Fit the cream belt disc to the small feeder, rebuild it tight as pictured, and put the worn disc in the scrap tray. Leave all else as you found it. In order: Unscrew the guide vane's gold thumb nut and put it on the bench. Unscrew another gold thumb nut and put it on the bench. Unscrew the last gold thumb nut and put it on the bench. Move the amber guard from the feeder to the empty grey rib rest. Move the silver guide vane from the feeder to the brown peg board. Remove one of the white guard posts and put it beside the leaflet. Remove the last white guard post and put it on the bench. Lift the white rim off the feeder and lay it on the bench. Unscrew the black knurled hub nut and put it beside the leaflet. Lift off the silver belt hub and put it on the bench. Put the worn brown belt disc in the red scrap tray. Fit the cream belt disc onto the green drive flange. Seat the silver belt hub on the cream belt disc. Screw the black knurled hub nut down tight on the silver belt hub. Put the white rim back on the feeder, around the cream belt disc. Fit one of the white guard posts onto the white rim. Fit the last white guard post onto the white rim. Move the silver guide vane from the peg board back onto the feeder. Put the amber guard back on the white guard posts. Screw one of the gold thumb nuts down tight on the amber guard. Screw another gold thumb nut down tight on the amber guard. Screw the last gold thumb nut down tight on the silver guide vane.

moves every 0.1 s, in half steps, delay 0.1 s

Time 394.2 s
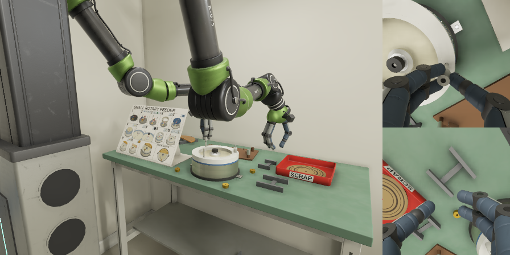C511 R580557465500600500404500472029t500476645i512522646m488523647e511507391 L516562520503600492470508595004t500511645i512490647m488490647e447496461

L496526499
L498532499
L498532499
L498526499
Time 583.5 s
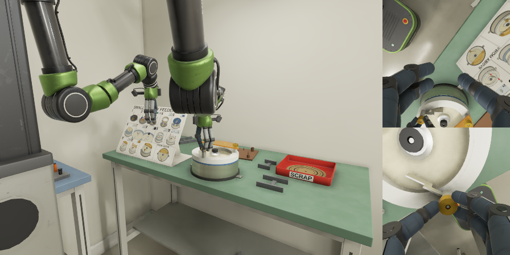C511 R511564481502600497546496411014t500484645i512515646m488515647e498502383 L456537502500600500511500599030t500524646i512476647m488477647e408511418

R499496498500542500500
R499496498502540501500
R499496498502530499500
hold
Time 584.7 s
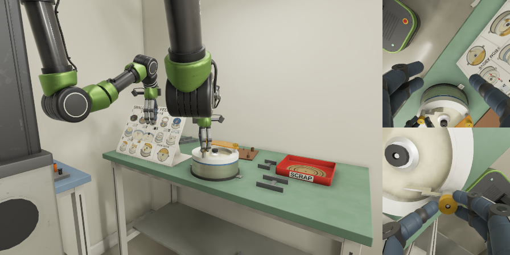C511 R511564481501600497517497402019t500482645i512517647m488518647e497503381 L456537502500600500511500599068t500543646i512459647m488459647e408511418

Rt500492500i500508499m500508499 Lt500527499i500472499m500472499
Rt500484500i500518499m500515499 Lm500480499
Rt500478500i500523500m500521499
R501498496t500474500i500525500m500525500 Lt500503500i500497500
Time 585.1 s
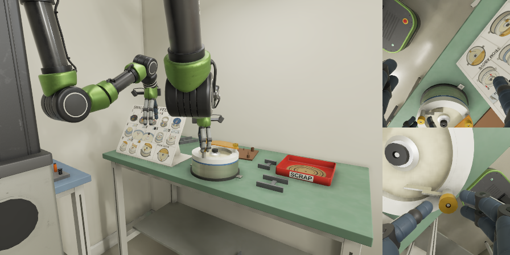C511 R511564481501600497517497402042t500470646i512529646m488529647e497503381 L456537502500600500511500599126t500573645i512427647m488427646e408511418

Rt500473500i500526500m500526500
Rt500473500i500527500m500527500
Rt500478500i500525499m500525499
Rt500484499m500517499
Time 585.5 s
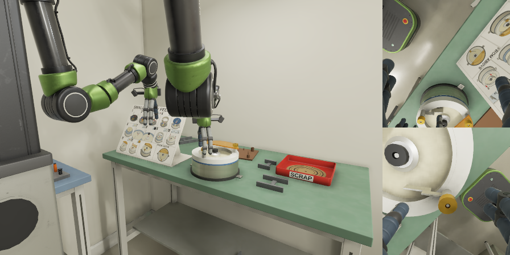C511 R511563481501600497517497402108t500437646i512562647m488562647e497503381 L456537502500600500511500599126t500575645i512426647m488426646e408511418

hold
Ri500503500
hold
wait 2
R501486496
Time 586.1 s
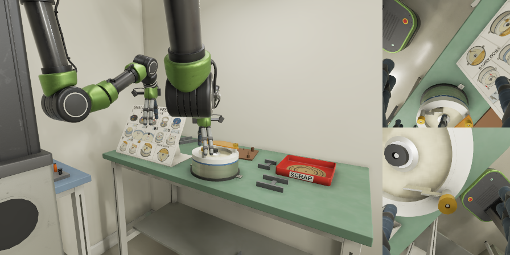C511 R511564481501600497517497402126t500425645i512575646m488574646e497503381 L456537502500600500511500599126t500575645i512426647m488426646e408511418

R504464493
R528454477
R563464450
R598480423
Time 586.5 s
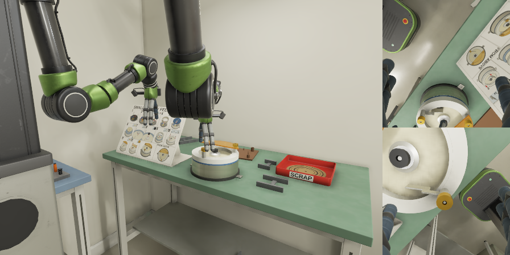C511 R513558480501600497517497402126t500425645i512574646m488574646e497504380 L456537502500600500511500599126t500575645i512426647m488426646e408511418

R620494406
R630498399501500502500
R631500397
R631502397
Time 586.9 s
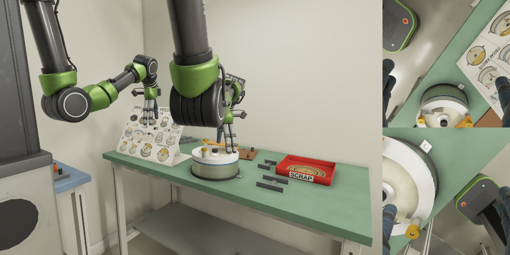C511 R533557465500600498517498402126t500425645i512574646m488574646e501507371 L456537502500600500511500599126t500575645i512426647m488426646e408511418

R630500399501500498500
R631502397501500498500
R631500397
R623500403500500500500
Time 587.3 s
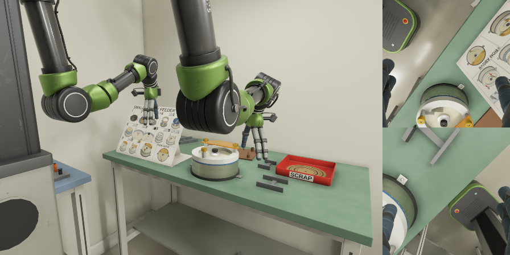C511 R555557448500600499517499402126t500425645i512574646m488574646e505508364 L456537502500600500511500599126t500575645i512426647m488426646e408511418

R609500416
R580500436500500500500
R544498463
hold
